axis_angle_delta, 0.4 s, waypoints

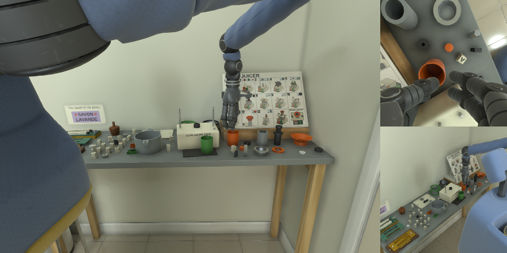R 797 -416 114, 0 0 -100, -94 33 0, 14, tips 0 -19 176, 15 18 178, -15 17 178. Base. Camera -116 -451 426, 91 24 -33, 24 -97 -4

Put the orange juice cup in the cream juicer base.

position: 0.0 0.1 -4.8; gripper: 1.5; thumb: 0.0 -0.1 0.0; index: 0.0 0.0 0.0; middle: 0.0 0.1 0.0
base: 0.0 0.0 0.0
